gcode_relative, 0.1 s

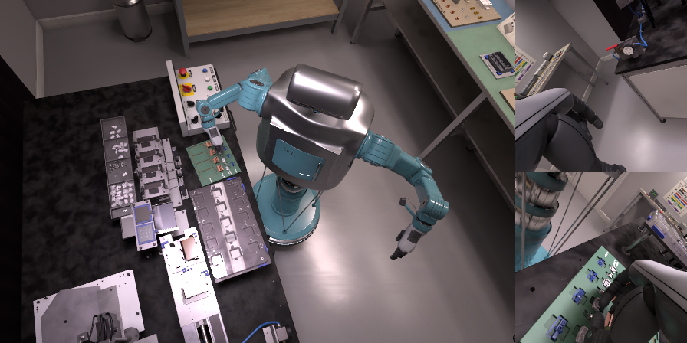R 95 -390 194, 0 0 -100, 61 79 0, 3, tips 17 33 106, 18 60 107, 7 43 74. L 265 465 425, 0 0 -100, -100 -1 0, 39, tips 15 -10 124, 15 -84 125, 6 -44 74. Base. Camera 798 84 1634, -42 -15 -89, -45 89 6

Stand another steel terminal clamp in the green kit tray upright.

T1 G91 G1 X7.4 Y3.4 Z4.4 A0.0 B0.0 C0.0 S3.1
T2 G91 G1 X0.0 Y0.0 Z0.0 A0.0 B0.0 C0.0 S39.2
